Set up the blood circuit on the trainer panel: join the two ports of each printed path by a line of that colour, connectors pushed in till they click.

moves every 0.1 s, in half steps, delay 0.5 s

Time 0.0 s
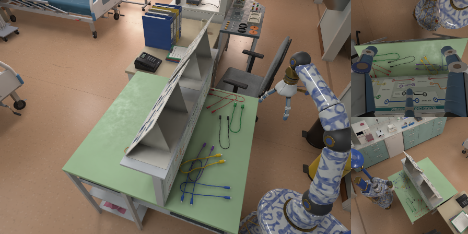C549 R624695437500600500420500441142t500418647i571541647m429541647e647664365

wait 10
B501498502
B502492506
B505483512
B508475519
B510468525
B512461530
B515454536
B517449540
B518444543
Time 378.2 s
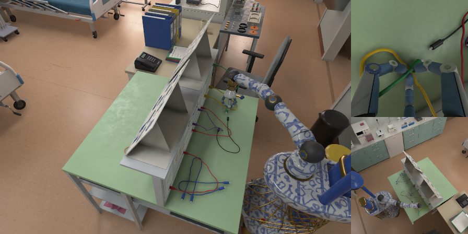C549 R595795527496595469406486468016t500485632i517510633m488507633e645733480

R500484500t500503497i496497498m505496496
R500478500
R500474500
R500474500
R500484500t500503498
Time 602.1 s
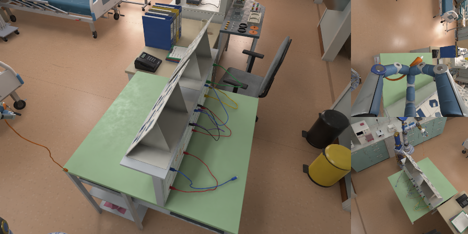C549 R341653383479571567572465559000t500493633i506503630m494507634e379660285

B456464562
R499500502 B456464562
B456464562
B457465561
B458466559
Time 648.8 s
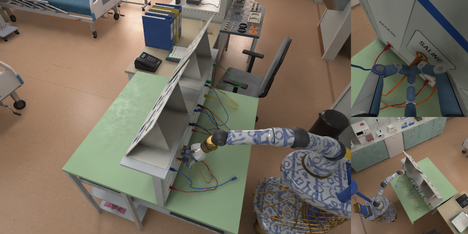C549 R512755393438578497504507600000t500493633i506504630m494508634e632698390

R499496502504504512500
R499496502507506520500i487492488
R499496502508506521500
R498496503506506517500
R495496504504504509500
R491498507
R487500506
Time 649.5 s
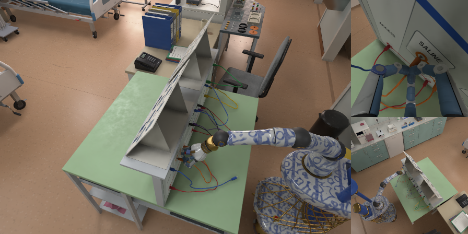C549 R512755393435576499505506600000t500493633i506504630m494508635e633697389

R483500509
R480500509
R478500513
R477502514
R475502515t500516488i487493490
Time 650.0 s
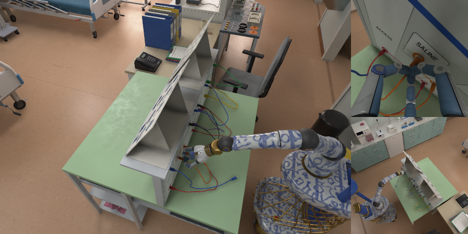C549 R512754393426567504508502600000t500493633i506504630m494508634e637693385

R474500517
R472498520
R480500514i489493493
R488498509t500517486i496497500m522488480
R489502507t500517486m523486480
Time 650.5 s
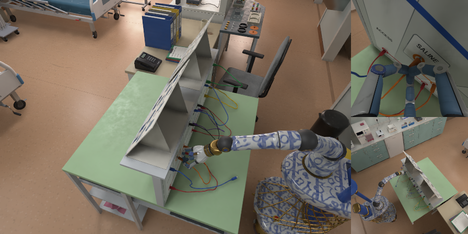C549 R511754393426568504508502600000t500492634i506503629m493506635e636695385

R488502504
R487500506
R488498509
R489500507t500516486i500502503m524485479
R488500504
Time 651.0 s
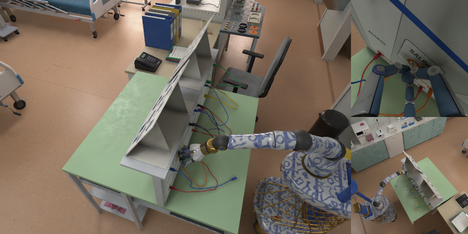C549 R506754395426567505509502600000t500494635i494495619m492506635e633698387

R488500504t500516486m524484479
R487500506
Rt500516486
Rt500516486
Ri502503505
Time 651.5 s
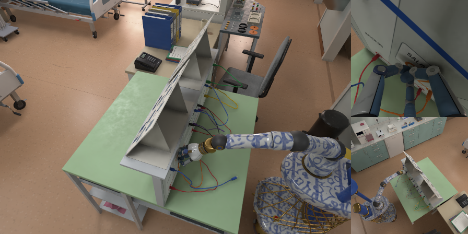C549 R504754396426567505509502600000t500495635i493494619m492507635e631701387

hold
R493504503m525483478
R499504502i501503503
R505504499499496495500t500516485
R512502496496496491500
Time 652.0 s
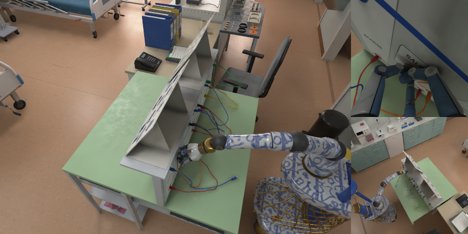C549 R503754396425566506509502600002t500496635i491493618m492507635e630702387

R512500496496496488500t500516485
hold
R502502501
Rt500516486i501502503m524483479
Rt500513489i505504506m520485484
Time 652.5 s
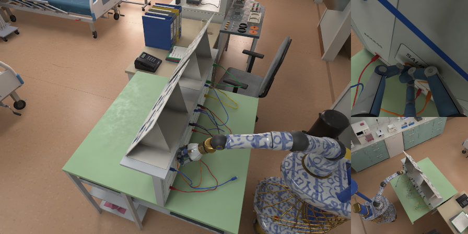C549 R504754396426567505509502600001t500497635i491492619m492507636e631701388

R505498499t500512490i506505507m519486486
R519498492t500511491m518487487
R532498489i506504506m517487487
R541496485501498498500t500509492i508505507m513489490
R547496484t500508493i508505508
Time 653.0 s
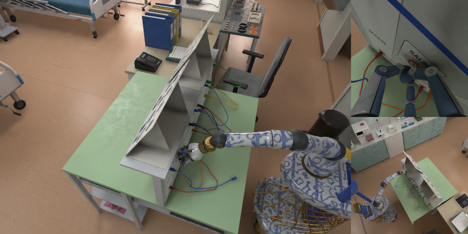C549 R506754395429571502507504600001t500497636i491493620m493508636e631700389

R554498488504498498500t500509492i507504507
R561502495507498497500i506503506m514489488
R565508504509496493500t500510491i505502506m515488488
R567514517510496492500t500511490i504502505m515487487
R567518528512494491500m516486486
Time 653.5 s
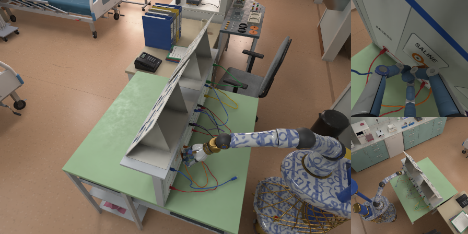C549 R512754393429571502506503600000t500496637i493496622m493507637e636693386

R567520533513492489500t500512490
R569522537514492488500i504501505
R569524537514492488500
R570524535513492489500
R569526537513492489500
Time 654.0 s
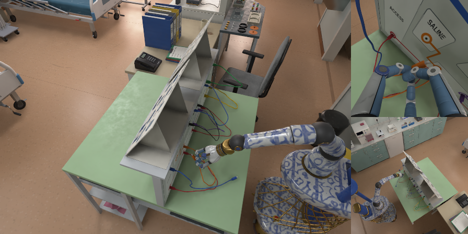C549 R529755393432573504503497600000t500496637i493497622m494508638e648681385

R567530540512492488500
R564534541512492488500
R559540542509494489500t500510491i505502505m510486488
R551546543507494492500t500508493i507503507m507488491
R543550542506496494500t500507494i508504508m506489492
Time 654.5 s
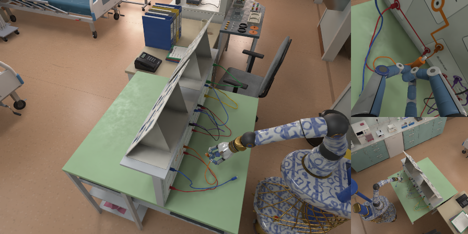C549 R549762403438578509494484599000t500496636i493497622m498509636e658673388

R536552540503496495500
R531552537503496495500
R528550535
R521550527502498497500
R515548521
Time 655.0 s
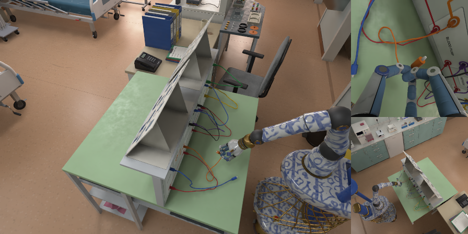C549 R566772414444582512485475596000t500496636i493497622m498509636e663669395

R509546512
R503542507
R501538503
R501528498t500507494i508504508m507492493
R501514498t500501495i512506509m501496495
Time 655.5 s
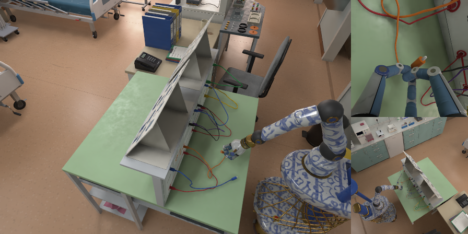C549 R574786424446583513481473595000t500496636i493497623m499508636e658671405

Rt500493497i517509510m494500496
Rt500489497i520510511m489503498
Rt500491498
Ri513507508m493498499
hold
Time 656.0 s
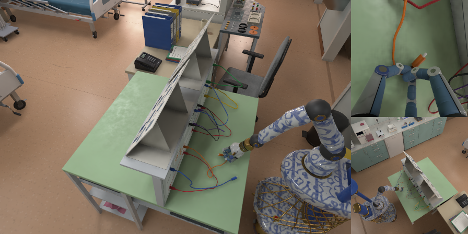C549 R575797426447584513481473594000t500496636i493498623m499508636e651676410

hold
Rt500496500i504502500m496501500
Rt500494500i505503500m495503500
Ri505503500
hold
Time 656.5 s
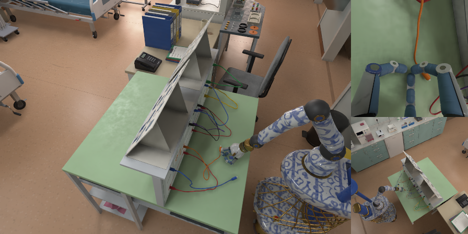C549 R575798426447584513481473594012t500485633i511506632m489509633e651676411

hold
hold
hold
hold
hold
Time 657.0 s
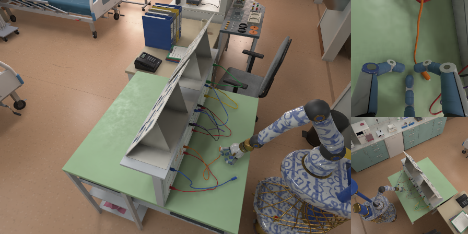C549 R575798426447584513481473594023t500480633i517510633m483510633e651676411

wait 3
R502496501
R506486501
R512476500t500502499i499499499m501499499
R514466499t500504498i496498497m504497497
R512462500t500501499i499499499m501499499
R506466501t500503499i496498498m504498498
R502476501t500504498i494497497m506497497
Rt500506498i493496496m507496496
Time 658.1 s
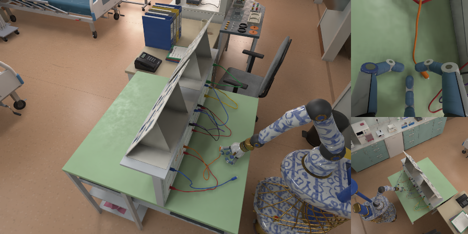C549 R576796426446583513481473594026t500479633i518510633m482511633e652675411

R500498500t500498502i502501502m497501502
hold
hold
R500496500500506500500t500498501
R497492501500512500500i501501501
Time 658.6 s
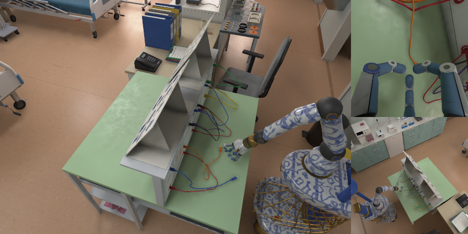C549 R578788426446583513481473594014t500484630i513508629m487508630e660670408

R497488501500518500500
R499488502501522498500
R500488500501528498500
R503488499502532501500
R503490499502534501500
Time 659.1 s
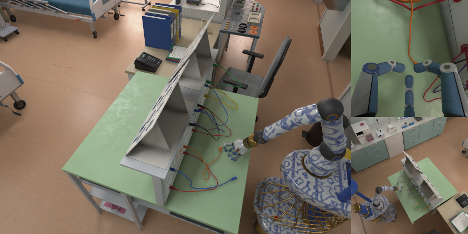C549 R578787426447584515484473595021t500482633i516509632m484509632e660670407

R503492499502534501500
R500496500502534501500
R497498501500536500500
R497500501501536498500
R500500500501534498500
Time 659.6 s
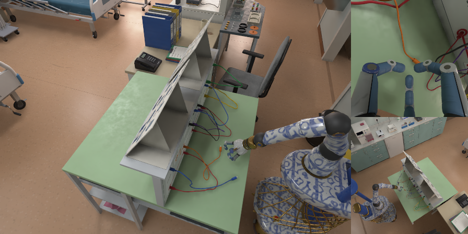C549 R578784427453584527508473596022t500481633i516510632m483509632e660672388

R500500500502534501500
R500500500502534501500
R500502500500534500500
R498504503500536500500
R492506505501534498500
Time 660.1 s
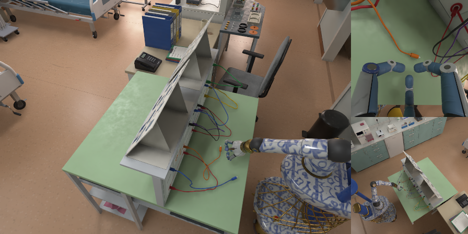C549 R579783427465584542539473588022t500481633i516510632m483509632e657684365

R489510507501534498500
R487516511500534500500
R482518515500534500500
R477522514500534500500
R475526515500532500500
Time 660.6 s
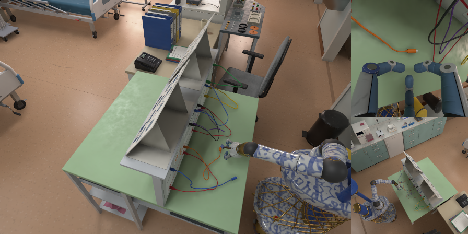C549 R579784428480583551566473570022t500481633i516510632m483509632e653699352

R477526514500528500500
R480522514499524502500
R488518509499518502500
R494512506500514500500
R498506503
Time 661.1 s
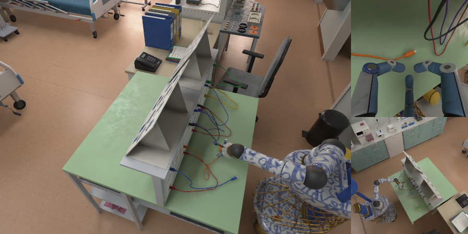C549 R574789431498583556585472544022t500481633i516510632m483509632e642714353

hold
hold
hold
R501500503
R501504505
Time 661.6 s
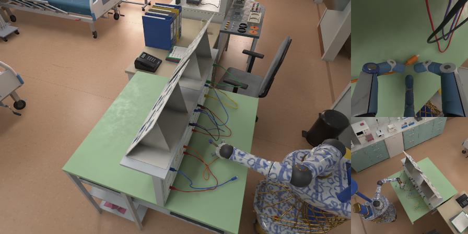C549 R571794434509583555592472527022t500481633i516510632m483509632e634724359

R500506507
R500506507
R502506508
R502506508
R500506507
R500508504
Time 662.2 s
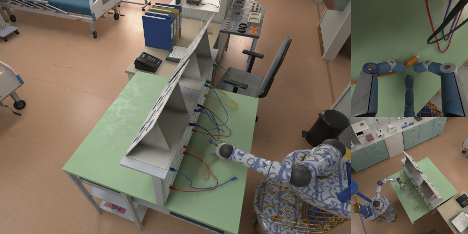C549 R571794434509583555592472527022t500481633i516510632m483509632e633724359

R501508503
R502506501
R500504500
R500504500
R500506500
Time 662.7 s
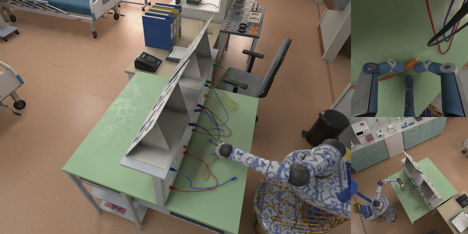C549 R571796437509583555592472527022t500481633i516510632m483509632e632725360

R500506500
R500506500
R500504500
R500504500
R500506500
